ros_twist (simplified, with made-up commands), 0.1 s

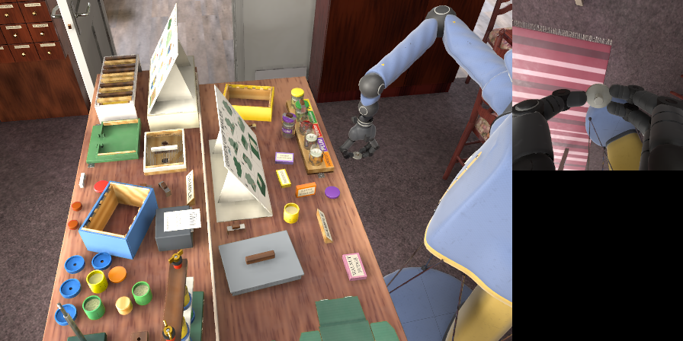R 565 -197 667, 1 0 -100, -61 -79 0, 32, tips 0 -28 158, 15 27 160, -15 26 160. Base. Camera 79 1129 1956, 43 -55 -72, -79 -61 0

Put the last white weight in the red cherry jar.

twist: {linear: {x: 0.001, y: -0.001, z: 0.241}, angular: {x: 0.03, y: 0.02, z: 0.34}}
gripper: {position: 0.018}
thumb: {thumb_x: 0.000, thumb_y: 0.000, thumb_z: 0.000}
index: {index_x: 0.000, index_y: 0.000, index_z: 0.000}
middle: {middle_x: 0.000, middle_y: 0.000, middle_z: 0.000}
cmd_vel: {linear: {x: 0.000, y: 0.000}, angular: {z: 0.00}}
